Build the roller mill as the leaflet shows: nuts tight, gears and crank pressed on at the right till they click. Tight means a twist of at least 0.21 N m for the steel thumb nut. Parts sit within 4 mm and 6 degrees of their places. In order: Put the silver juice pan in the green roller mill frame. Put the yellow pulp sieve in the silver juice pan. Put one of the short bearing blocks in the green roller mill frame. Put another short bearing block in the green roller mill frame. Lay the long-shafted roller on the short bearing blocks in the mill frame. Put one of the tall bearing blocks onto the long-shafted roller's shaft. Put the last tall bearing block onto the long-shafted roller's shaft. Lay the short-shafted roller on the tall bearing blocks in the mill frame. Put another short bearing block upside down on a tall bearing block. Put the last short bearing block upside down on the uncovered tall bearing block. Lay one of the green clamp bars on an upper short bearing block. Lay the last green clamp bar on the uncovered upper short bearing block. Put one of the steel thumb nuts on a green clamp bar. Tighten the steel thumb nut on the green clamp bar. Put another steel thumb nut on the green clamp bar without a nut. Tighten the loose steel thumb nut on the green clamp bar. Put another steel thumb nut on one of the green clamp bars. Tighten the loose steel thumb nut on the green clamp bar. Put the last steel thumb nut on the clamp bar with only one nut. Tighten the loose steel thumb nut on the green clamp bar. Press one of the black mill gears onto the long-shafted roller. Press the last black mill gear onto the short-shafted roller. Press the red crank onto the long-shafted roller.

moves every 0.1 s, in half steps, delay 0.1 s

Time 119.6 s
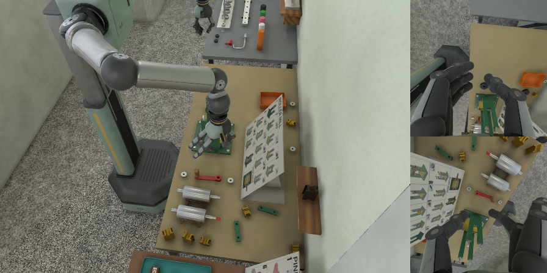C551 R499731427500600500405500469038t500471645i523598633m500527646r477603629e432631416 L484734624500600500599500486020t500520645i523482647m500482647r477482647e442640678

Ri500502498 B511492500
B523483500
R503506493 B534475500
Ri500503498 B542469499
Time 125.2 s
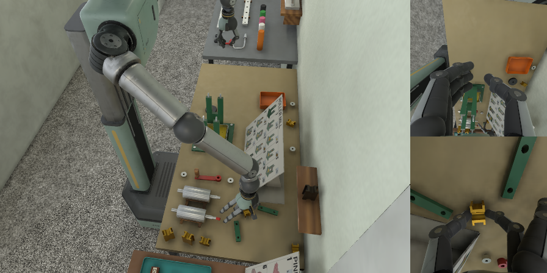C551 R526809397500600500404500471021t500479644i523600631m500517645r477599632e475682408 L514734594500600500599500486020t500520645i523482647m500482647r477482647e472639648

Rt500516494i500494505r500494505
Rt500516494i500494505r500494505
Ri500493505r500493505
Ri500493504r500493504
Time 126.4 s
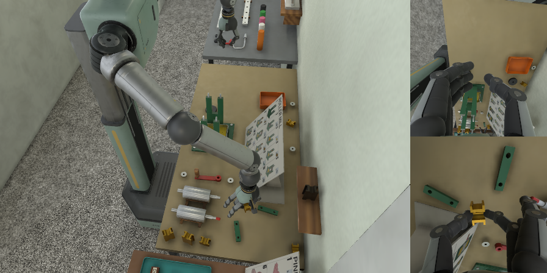C551 R525791398501600499402500479019t500480644i523580644m500517645r477583643e470667395 L514734594500600500599500486020t500520645i523482647m500482647r477482647e472639648

R461408550502562500500
R450426570500568502500
R450438584500570502500
R461442593502570500500
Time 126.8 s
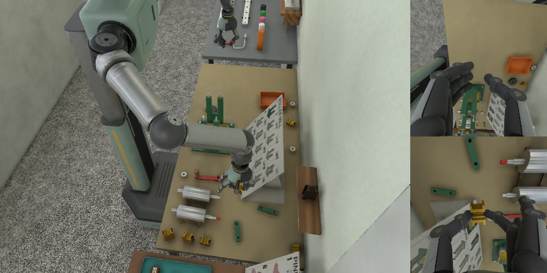C551 R516773412501600499404501527019t500480644i523579645m500517645r477578645e461659386 L514734594500600500599500486020t500520645i523482647m500482647r477482647e472639648

R480442598502570500500
R501440599502570502500
R517438599500570502500
R528440595500570502500e557488544
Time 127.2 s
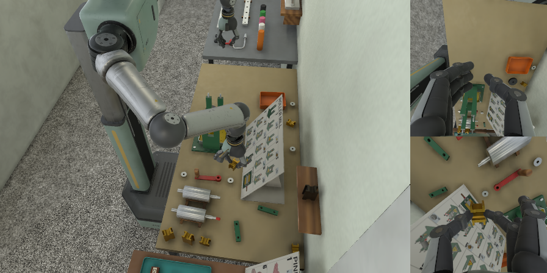C551 R515759433501600500431501572019t500480644i523579645m500517645r477578645e466658389 L514734594500600500599500486020t500520645i523482647m500482647r477482647e472639648

R536440592502568500500e564464551
R540440589502568500500e567444559
R536446580500562500500e564442563
R532454566500552502500e549452557
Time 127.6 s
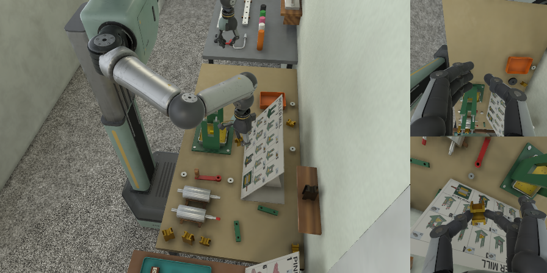C551 R524746452501600500473500596019t500480644i523579645m500517645r477578645e480648401 L514734594500600500599500486020t500520645i523482647m500482647r477482647e472640648

R526464551500542502500e535462547 Le502496500
R520470541502534500500e526462539
R515478534502528500500e519464532
R512480528500522500500e516476528
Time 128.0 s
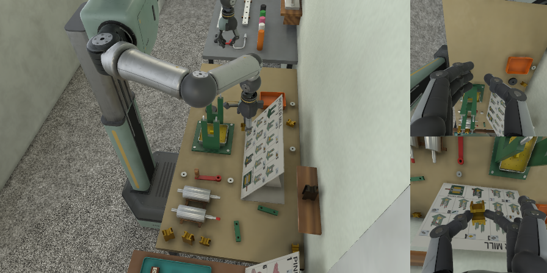C551 R529740462500600501500499600019t500480644i523579645m500517645r477578645e486640410 L514734594500600500599500486020t500520645i523482647m500482647r477482647e472640648

R509484521500516500500e511490519
R506490515500512498500e508494515
R504494512500510500500e506492511
R504492512500510500500e506486513
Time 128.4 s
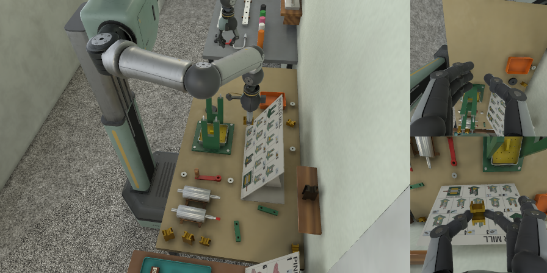C551 R531737466500600501511499599019t500480644i523579645m500517645r477578645e488638414 L514734594500600500599500486020t500520645i523482647m500482647r477482647e472640648

R501494510500508500500
hold
hold
hold
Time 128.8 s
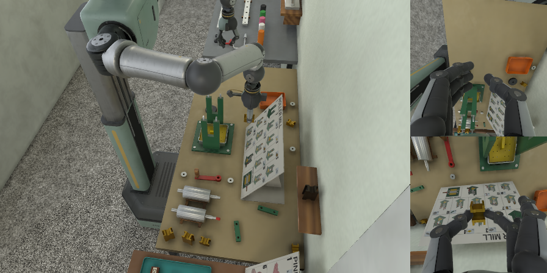C551 R531736468500600501514499599019t500480644i523579645m500517645r477578645e489637415 L514734594500600500599500486020t500520645i523482647m500482647r477482647e472640648

hold
R498500498
R500500498
hold
R498500498
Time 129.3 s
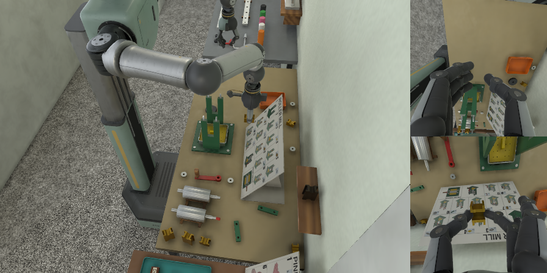C551 R532736467500600501514499599019t500480644i523579645m500517645r477578645e489637415 L514734594500600500599500486020t500520645i523482647m500482647r477482647e472640648

hold
R498500498
hold
B497501500
B487504500
B473508500
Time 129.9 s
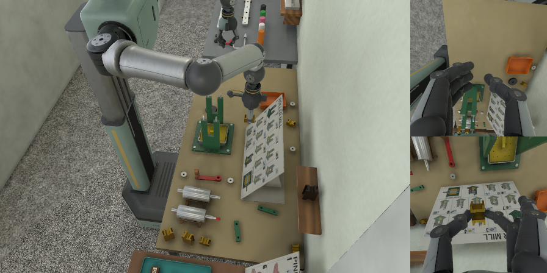C551 R531736467500600501514499599019t500480644i523579645m500517645r477578645e486637416 L514734594500600500599500486020t500520645i523482647m500482647r477482647e470640649

R488496504500500498500 B460512500
B450515500
B445516500
R498500500 B445516500
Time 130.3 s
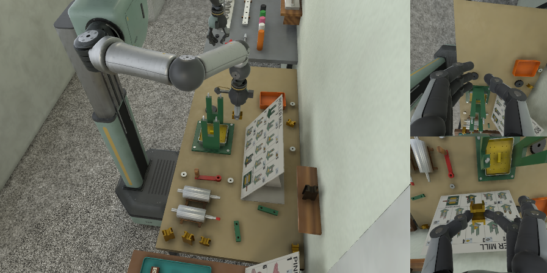C551 R513736476500600501514499599019t500480644i523579645m500517645r477578645e467637424 L495734603500600500599500486020t500520645i523482647m500482647r477482647e451640659

B448515500
B458513500
B468510500
B482505500
